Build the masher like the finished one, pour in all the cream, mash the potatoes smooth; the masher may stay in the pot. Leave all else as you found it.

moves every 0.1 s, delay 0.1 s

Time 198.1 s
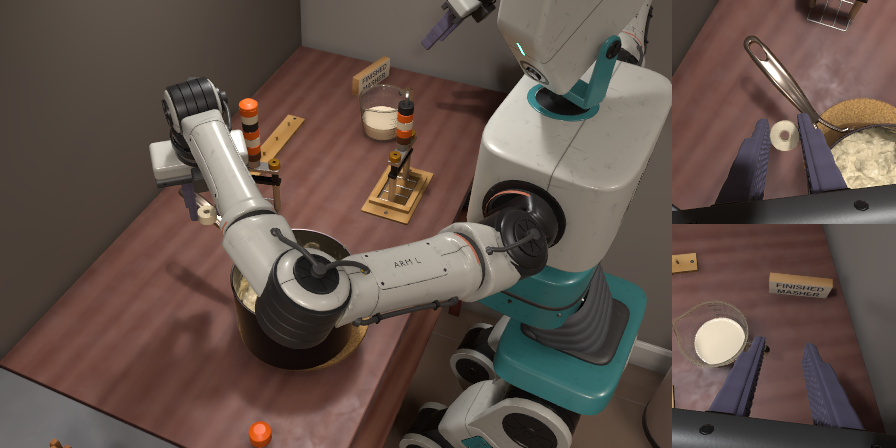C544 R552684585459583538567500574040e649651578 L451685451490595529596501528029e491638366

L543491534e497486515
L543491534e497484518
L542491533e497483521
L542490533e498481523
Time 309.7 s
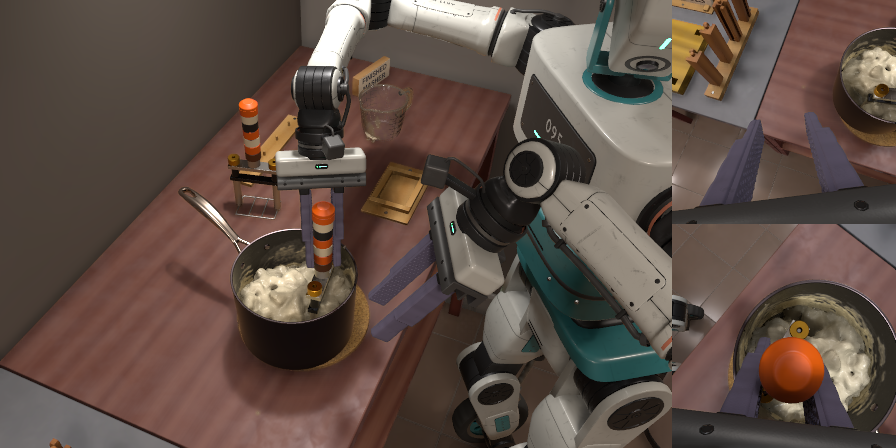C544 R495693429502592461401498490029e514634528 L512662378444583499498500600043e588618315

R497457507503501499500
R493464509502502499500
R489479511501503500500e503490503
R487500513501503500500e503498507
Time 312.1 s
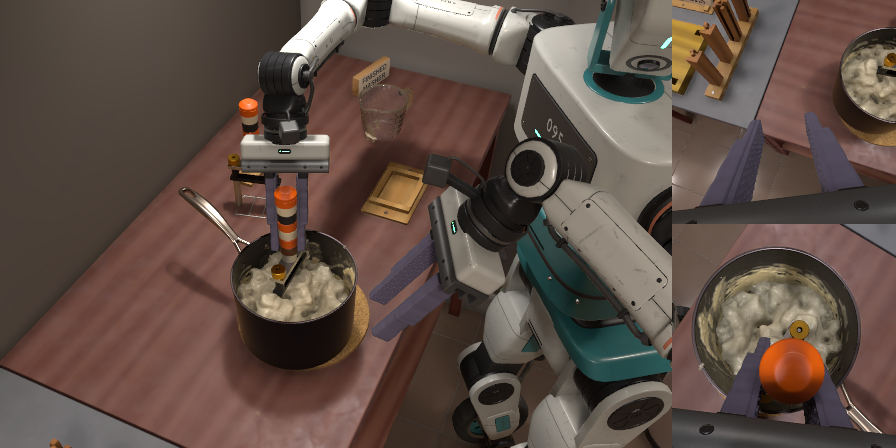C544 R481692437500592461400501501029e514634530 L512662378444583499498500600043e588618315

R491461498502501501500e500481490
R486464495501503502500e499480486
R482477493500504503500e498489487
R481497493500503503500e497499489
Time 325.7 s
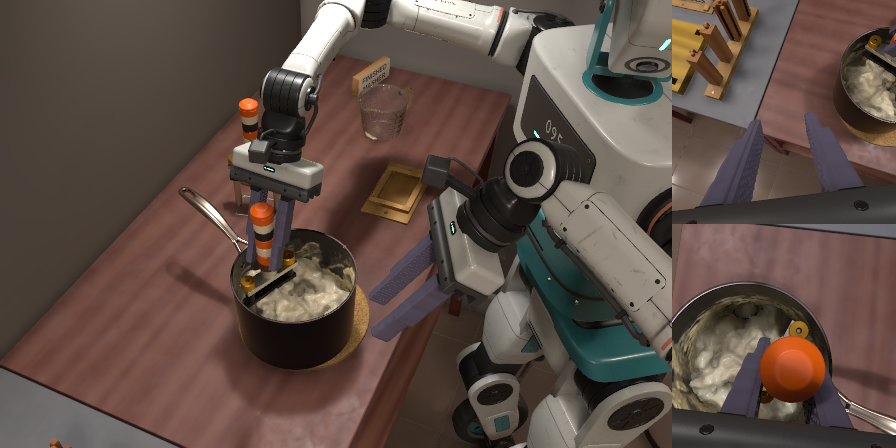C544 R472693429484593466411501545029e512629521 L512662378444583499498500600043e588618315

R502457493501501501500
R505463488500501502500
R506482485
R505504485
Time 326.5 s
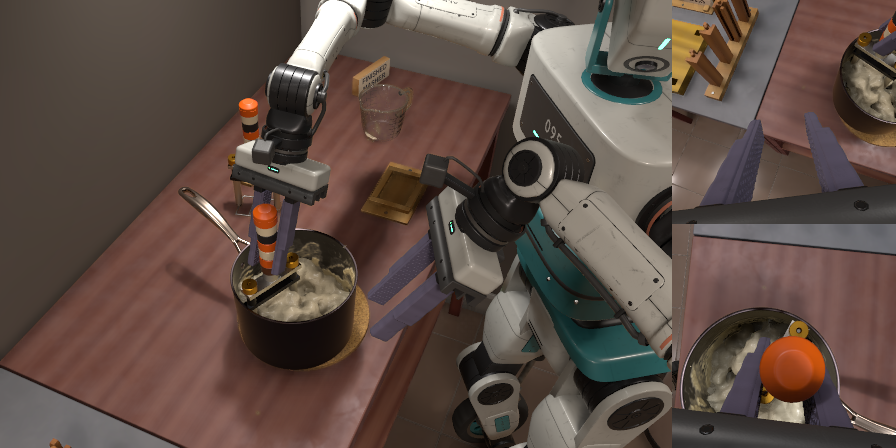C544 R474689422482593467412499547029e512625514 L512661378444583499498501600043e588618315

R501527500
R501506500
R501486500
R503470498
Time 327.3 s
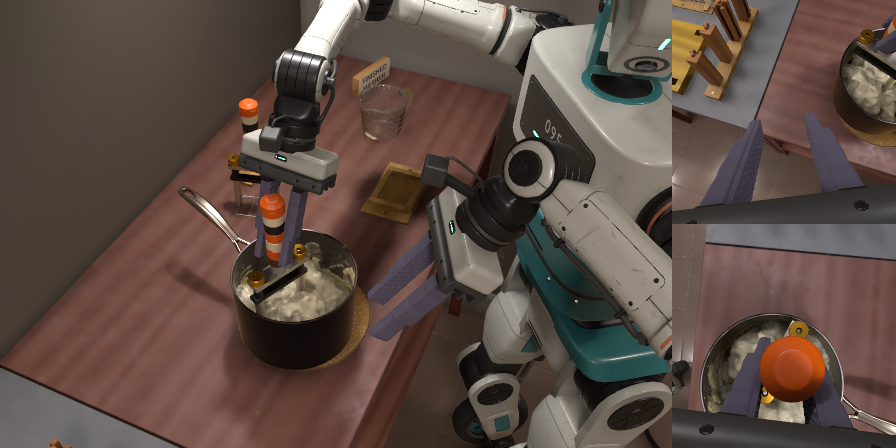C544 R478680419482593468412500547029e513622513 L512662378444583499498500600043e588618315

R510518492
R506533496
R503538499
R502537500e497514501
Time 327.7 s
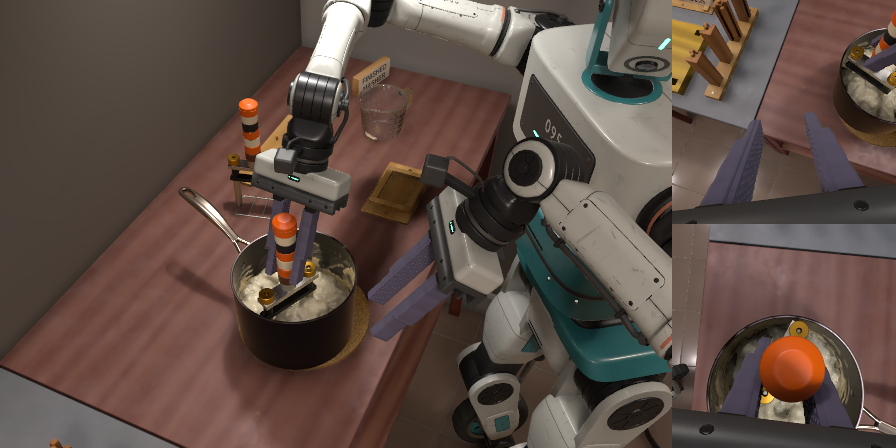C544 R481688417481592467412499547029e512624512 L512662378444583499498500600043e588618315

R502528501
R502506500
R503486500
R506470500
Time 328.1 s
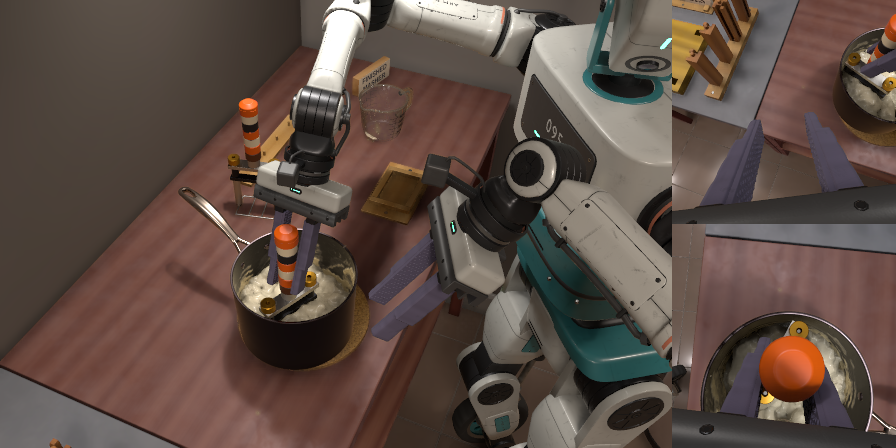C544 R481692417481593467412499547029e512625512 L512662378444583499498500600043e588618315

R511460500
R518466500
R520483500
R519502500
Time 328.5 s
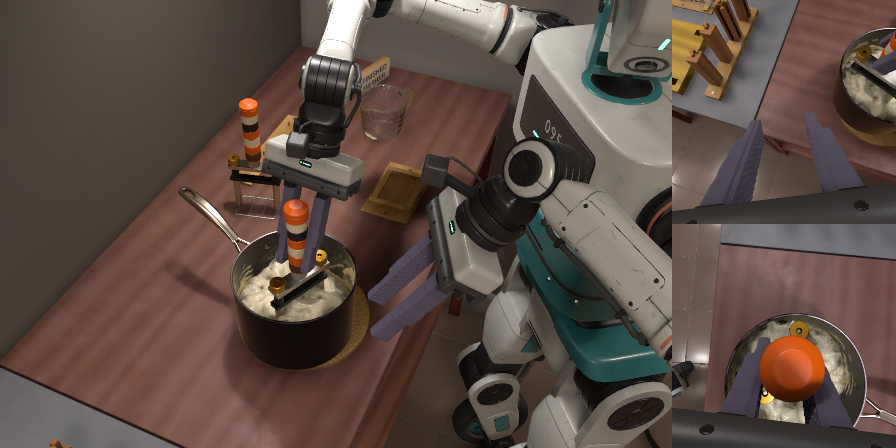C544 R486680417482593468412499547029e513620512 L512662378444583499498500600043e588618315

R516517500
R511531500
R506539500
R504539500
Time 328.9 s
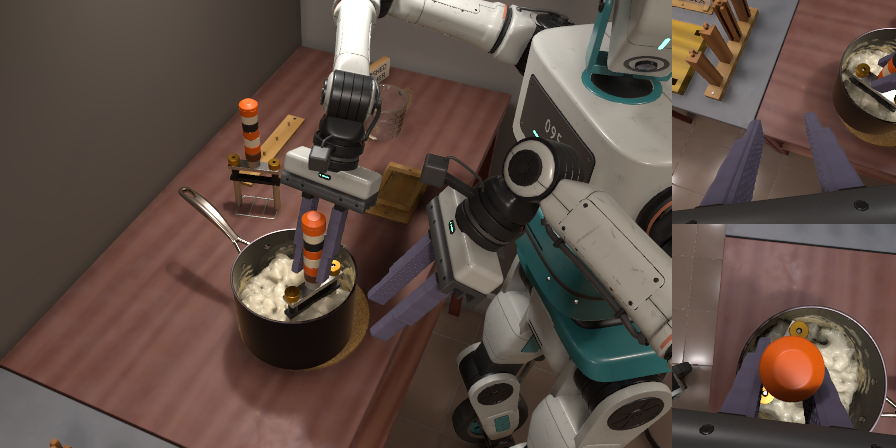C544 R490688417480592467412497547029e513621514 L512661378444583499498500600043e588618315

R504529500
R504508501
R503487502e502493501
R503471505e504487503
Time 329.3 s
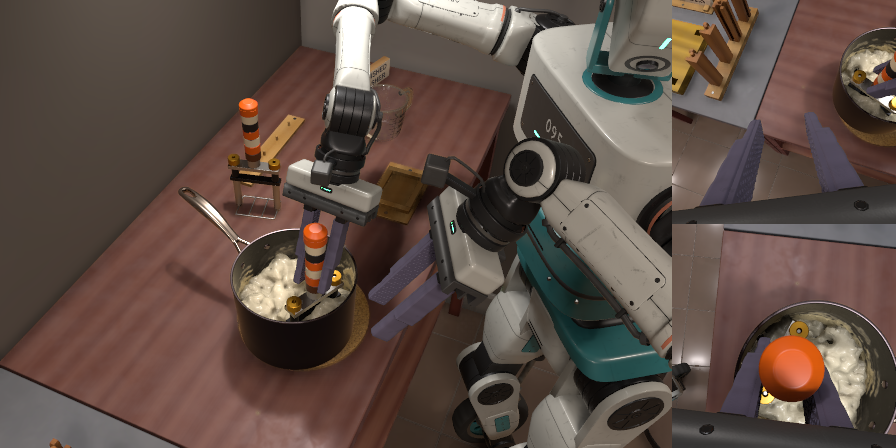C544 R491691417480592467412498547029e512624514 L512662378444583499498500600043e588618315

R505462509500499497500e506484508
R507467515
R506483519
R505503519
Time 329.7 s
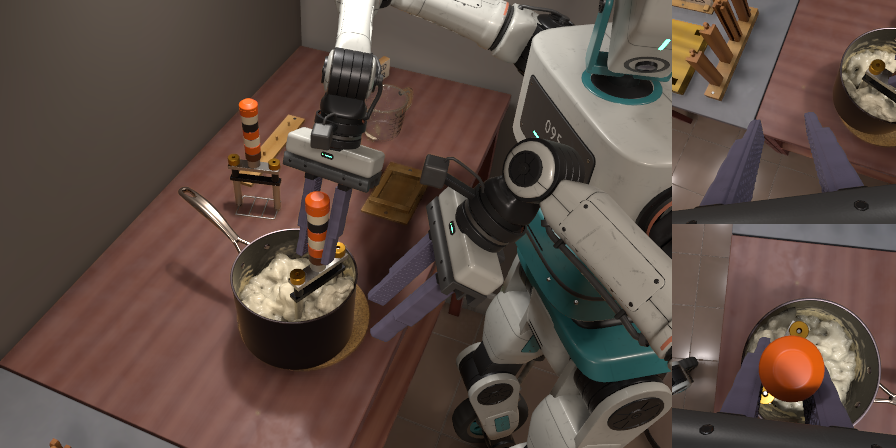C544 R492680421482593467411499546029e515618517 L512662378444583499498500600043e588618315

R503519516
R502532509501499499500
R502539504
R502537502
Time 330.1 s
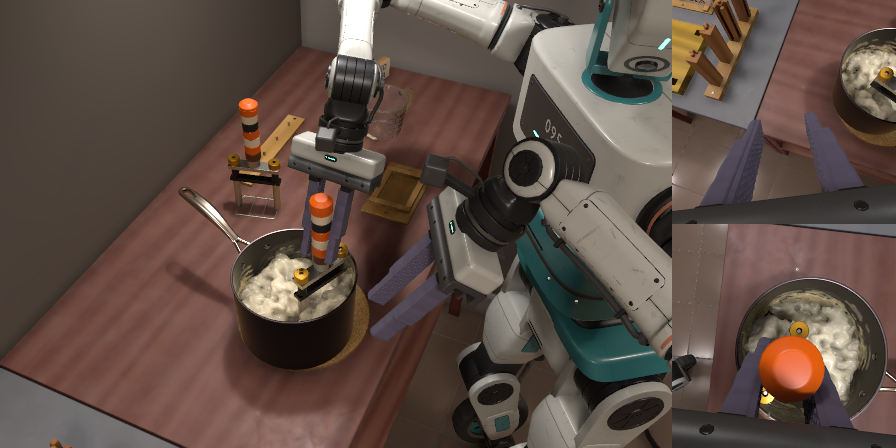C544 R493688427482592466411500545029e515622524 L512662378444583499498500600043e588618315

R502533502
R502526503
hold
hold
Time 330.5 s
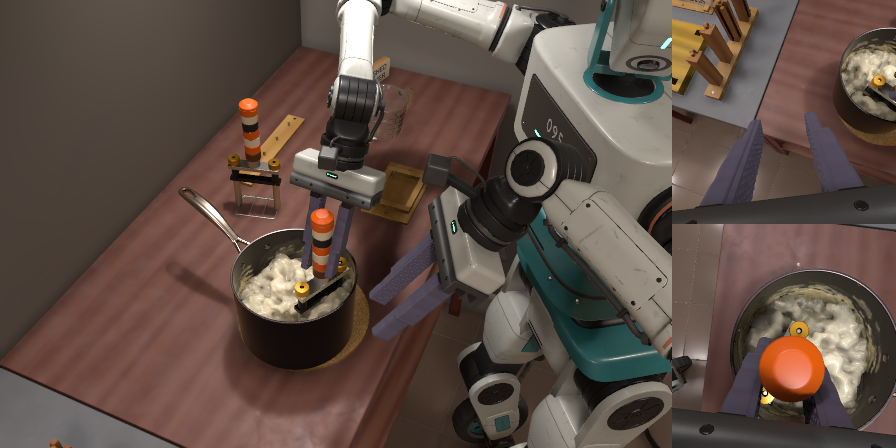C544 R493694426481592465411499545029e514625524 L512662378444583499498500600043e588618315

hold
hold
R502500502
R501483503
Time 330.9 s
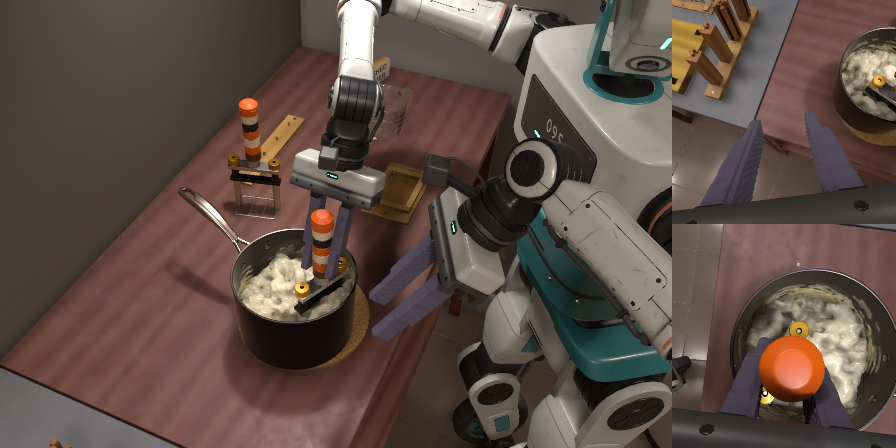C544 R493694426481592465411499545029e514626524 L512662378444583499498500600043e588618315

R500467504e504484499
R499456507e506480502
R497464511e506486507
R494481515501499500500e505494511
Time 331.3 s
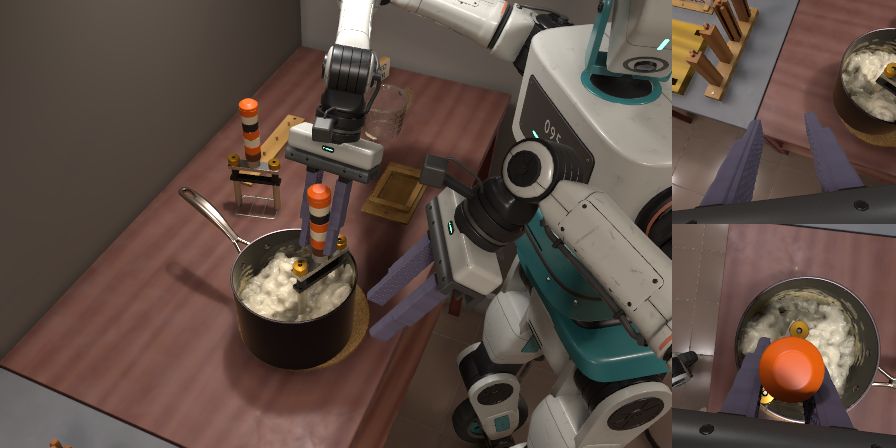C544 R492681428483593466411500545029e516621525 L512661378444583499498500600043e588618315

R493501515e503502511
R494516513501499500500e501509510
R497532509e498514506
R498539505501500500500e496516501
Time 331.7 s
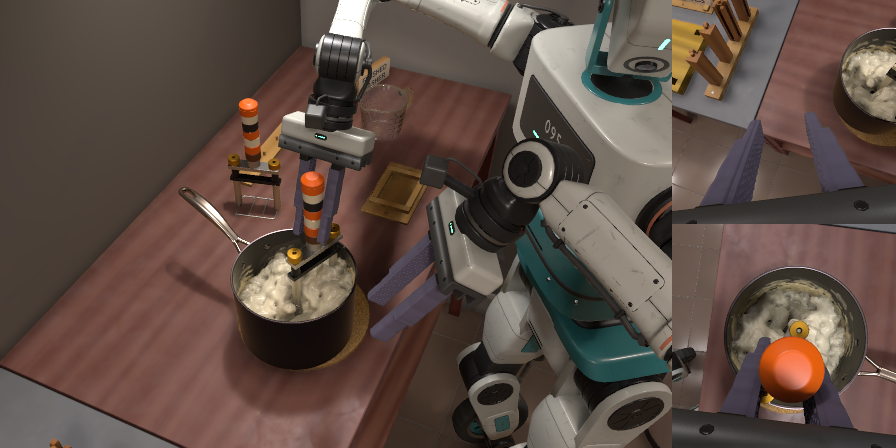C544 R490684434484592465410501544029e517622530 L512662378444583499498500600043e588618315

R500538502e496514499
R501530502e497510498
R501509503e499501498
R501488504e501493498
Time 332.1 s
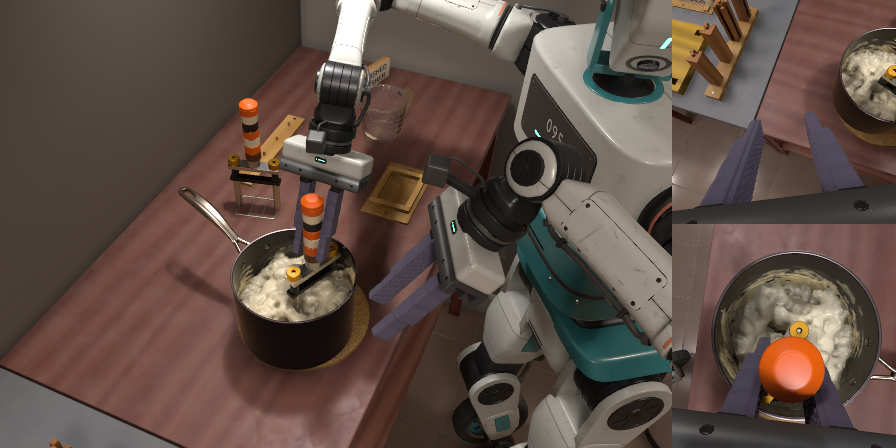C544 R490693434483592465410500544029e516626531 L512661378444583499498500600043e588618315

R498471504e503487498
R495460505502499500500e504483497
R491464507e503486498
R487479508502499501500e502493500
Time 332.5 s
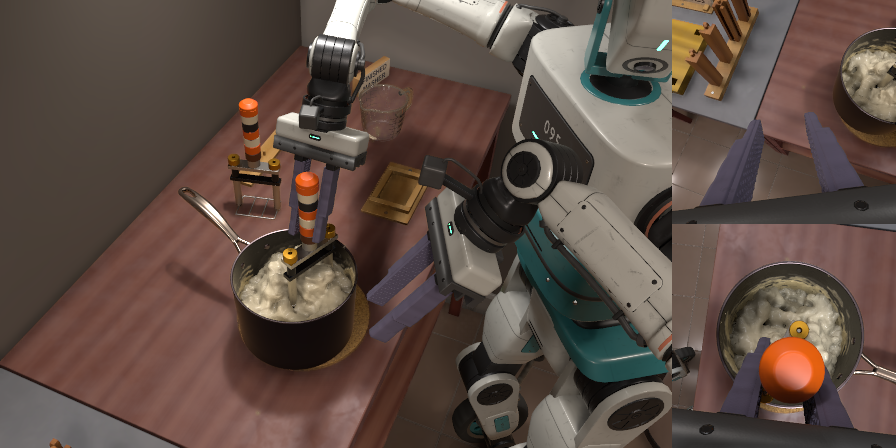C544 R488682435484592465410501543029e517623532 L512662378444583499498500600043e588618315

R486500508501498500500e500502501
R487516508e498509502
R493530506e497513502
R497538503e496515499
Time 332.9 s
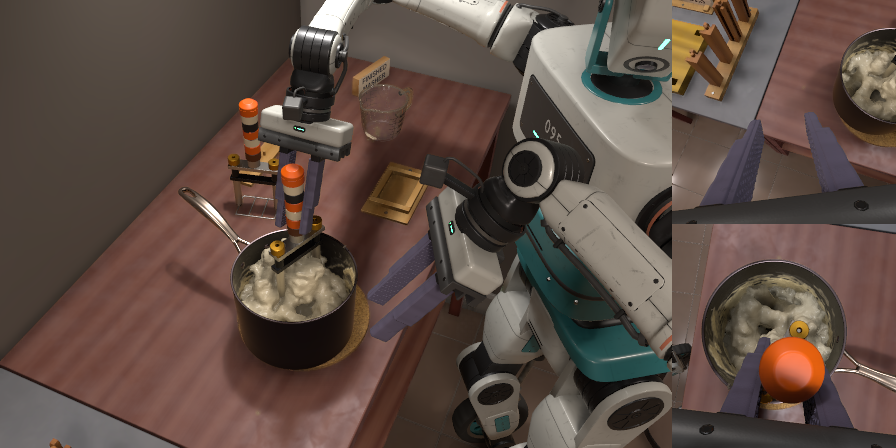C544 R483682438486593465409502541029e517624532 L512662378444583499498500600043e588618315

R499538502e496515498
R500531502e497511498
R501510503e499502498
R500489503e501493498
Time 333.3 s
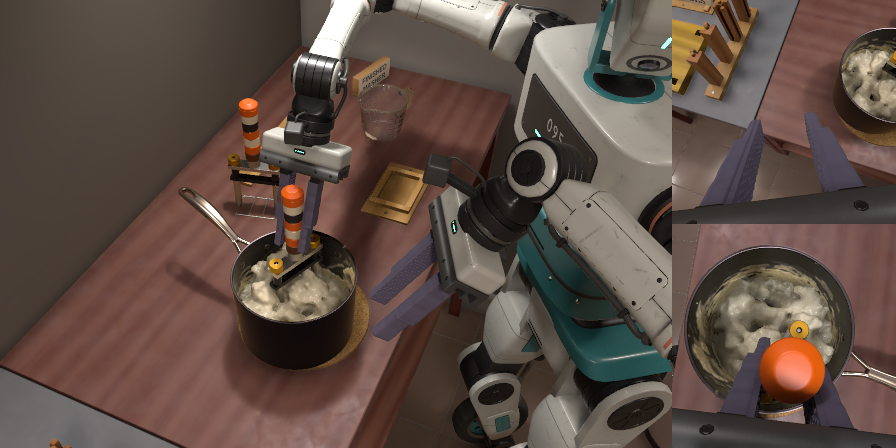C544 R482693438484592464409500541029e516628533 L513661378444583499498500600043e588618315

R496473501e501487495
R492461500502499500500e501483492
R486464498501498502500e500485490
R481479497500498503500e498493490
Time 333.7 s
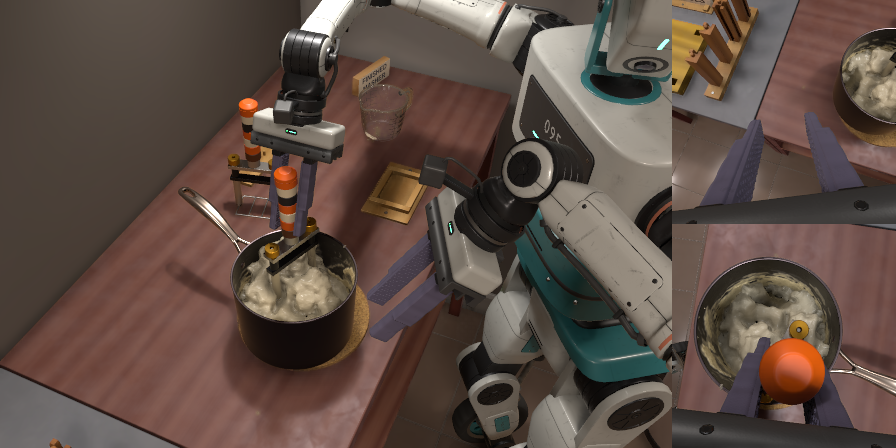C544 R480682438487593465408502540029e517625532 L512662378444583499498500600043e588618315

R480500497500498502500e496502491
R482516498e495508493
R489530499e496512497
R495538500501500503500e497514500
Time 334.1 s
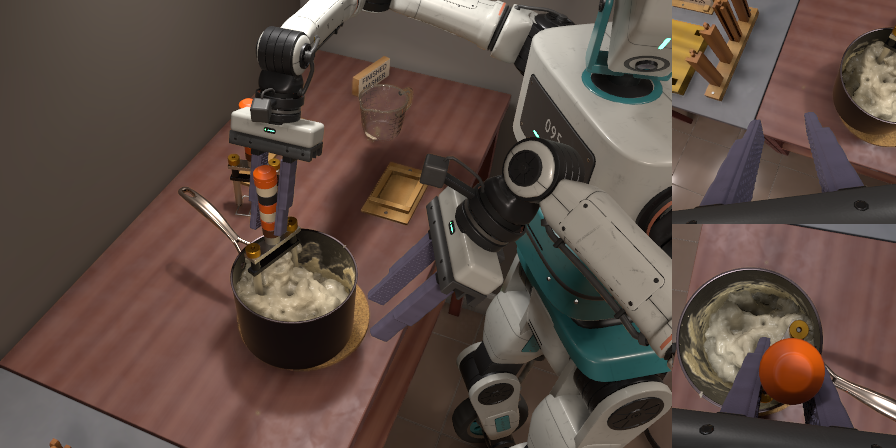C544 R473684437488593465408503538029e515625528 L512661378444583499498500600043e588618315

R498540501e497515500
R498533502e498513501
R498513504e499505500
R498491503e501494499
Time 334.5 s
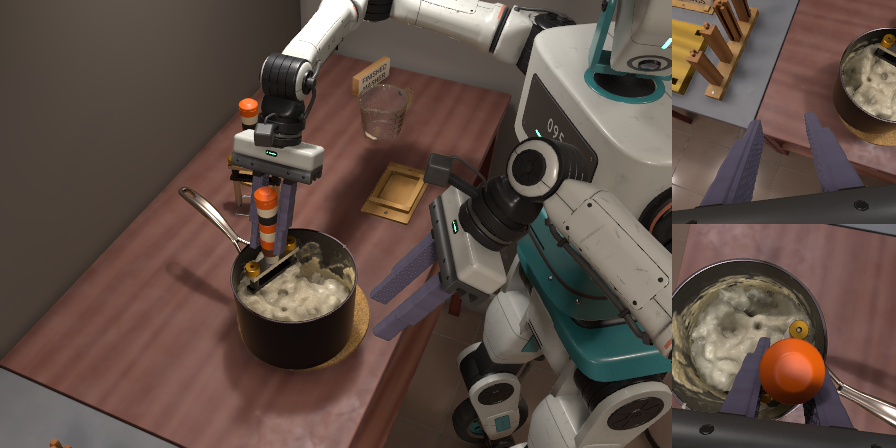C544 R473692436486592464407501538029e514630528 L513661378444583499498500600043e588618315

R498475499502499501500e501486494
R498463493e501480489
R499464486501499503500e499482484
R499477480500498503500e498489482
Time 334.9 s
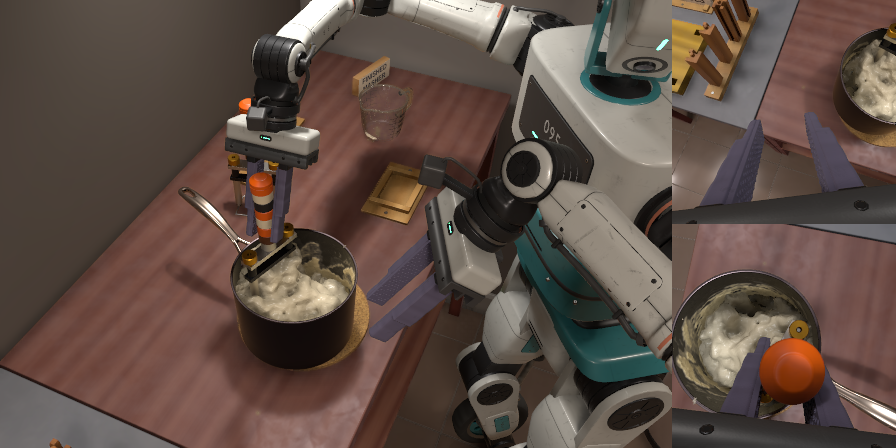C544 R472682434488593465407502537029e514626526 L512662378444583499498500600043e588618315

R499499480500497501500e497498484
R499515483
R500530490
R500539496
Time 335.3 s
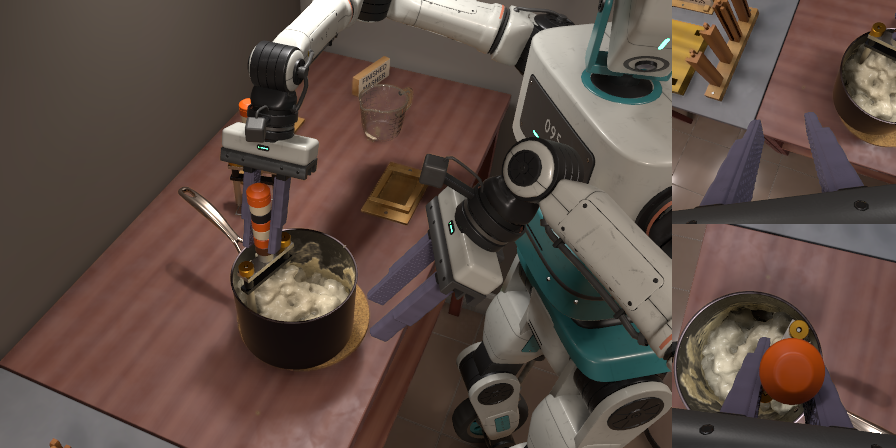C544 R472684427488593466406500534029e513624518 L512662378444583499498500600043e588618315

R500539500
R500536501
R500529501500499500500
hold
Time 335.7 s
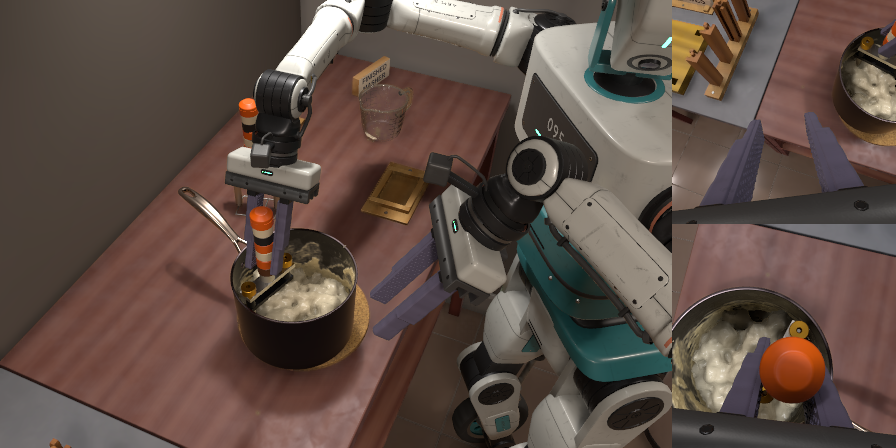C544 R472693426487592464406500534030e512630518 L513661378444582499498501600043e588618315

R499521503501500499500
R499519503
hold
R499514503
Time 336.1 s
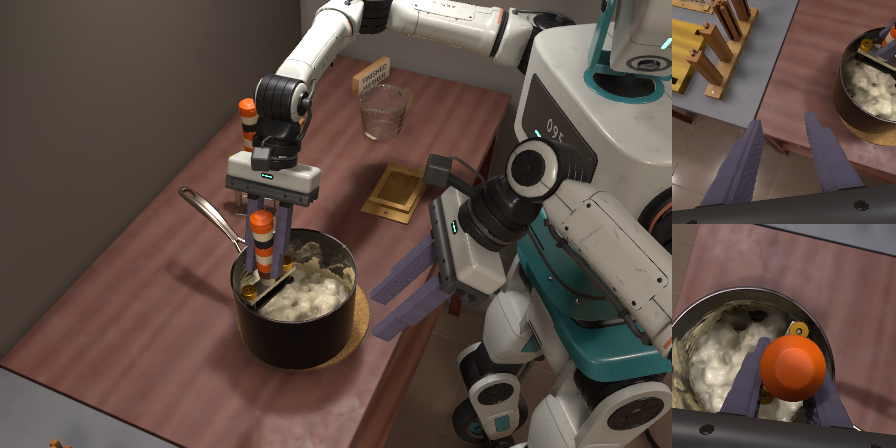C544 R472694426487592463406500534030e512631519 L513662378444583499498500600043e588618315

R499499503
R500482502
R501466499
R504456495501499501500
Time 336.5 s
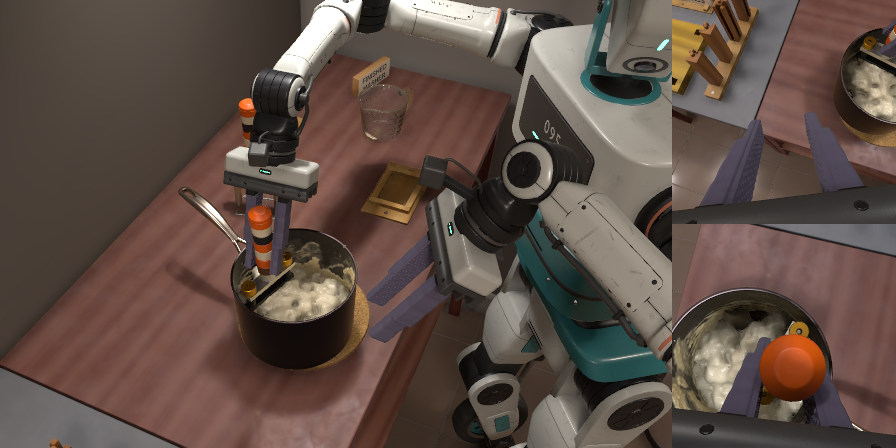C544 R472691426488593464406501534029e512630519 L512662378444583499498500600043e588618315

R508464490500498501500
R510480487499497501500
R510501487499497500500
R508517489499498500500
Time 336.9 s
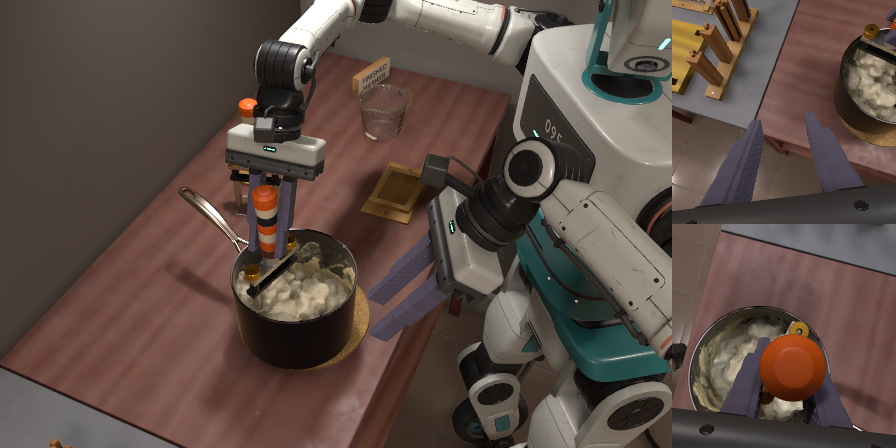C544 R475679422489593465405500531029e512624515 L512662378444583499498500600043e588618315

R506532493e497512498
R503540497e497515501
R501537499
R500527500
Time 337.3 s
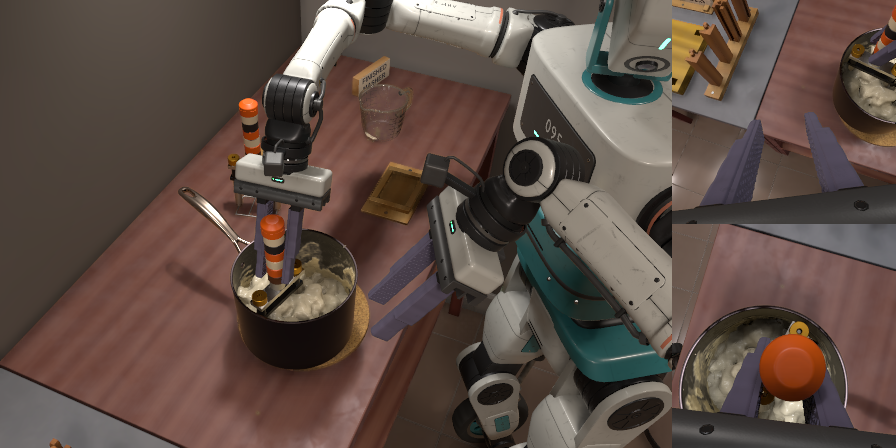C544 R477690420488593465404499530029e511627513 L512662378444583499498500600043e588618315

R501506500
R501487499500499499500
R504471498
R508459497499499499500
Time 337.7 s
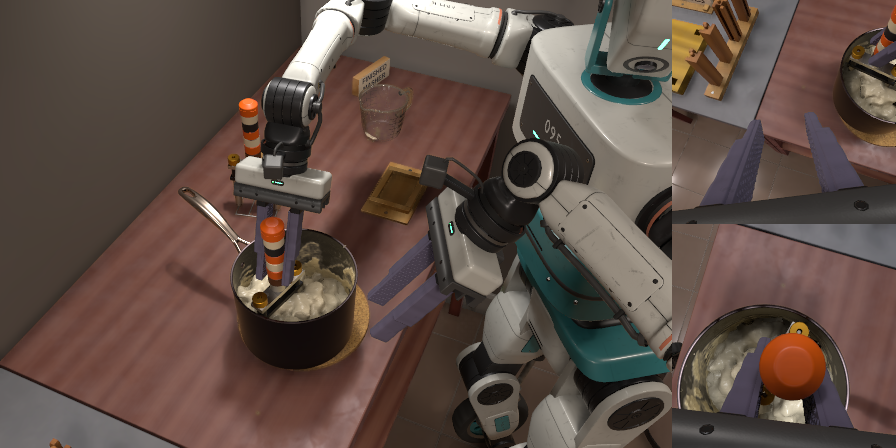C544 R477690420489593465404500529029e511628513 L512662378444583499498500600043e588618315

R514464495498498500500
R516479495498497500500
R515500495499497499500
R513516496499497499500
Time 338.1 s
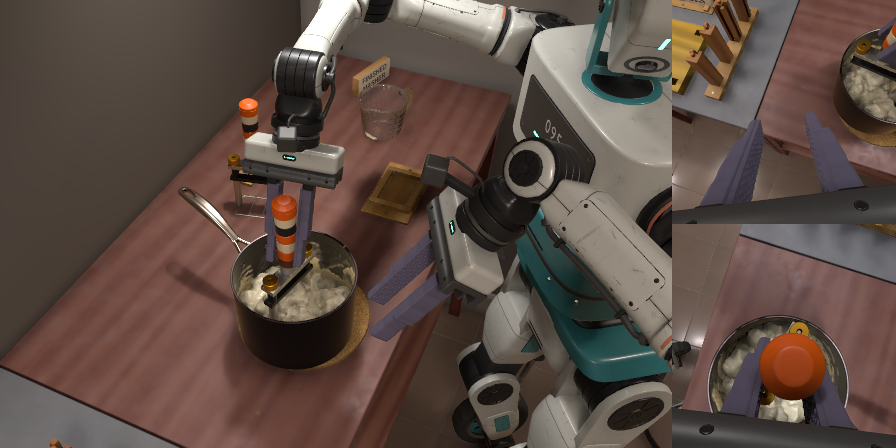C544 R482679418490593464403499526029e513623513 L512662378444583499498500600043e588618315

R509531497
R504537499
R502537500500500498500
R502528501e498511500
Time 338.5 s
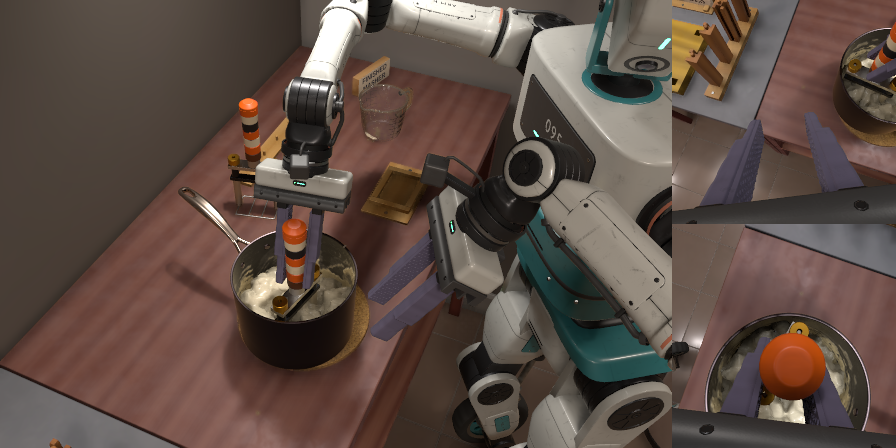C544 R484691416489592463403499524029e511627514 L512661378444583499498501600043e588618315

R502507502e500500500
R503486502e502491500
R506470503501499498500
R510459503
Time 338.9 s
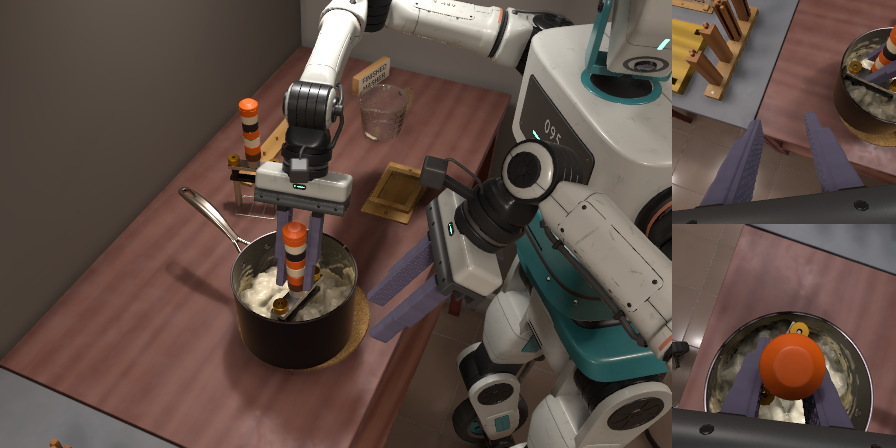C544 R485690417490593464403499524029e512627514 L512662378444583499498500600043e588618315

R516465505500497499500
R520482505
R520502506499497498500
R517516505500497498500
